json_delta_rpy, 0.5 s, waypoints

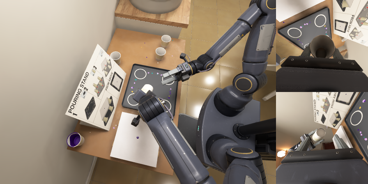R 462 -53 257, 73 66 -18, -8 -18 -98, 84. L 529 73 249, 27 -49 -83, 91 -15 38, 63. Base. Camera 471 313 838, 14 -39 -91, -93 -37 2

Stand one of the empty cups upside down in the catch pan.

{"right": {"position": {"x": 36.1, "y": 47.5, "z": 3.3}, "rotation": {"roll": 9.4, "pitch": 3.4, "yaw": -3.3}}, "left": {"position": {"x": -24.8, "y": -45.1, "z": 4.0}, "rotation": {"roll": -10.1, "pitch": 6.0, "yaw": 5.1}, "grip": 0.55}, "base": {"forward": 0.1, "left": -0.2, "turn_left": 0.0}}
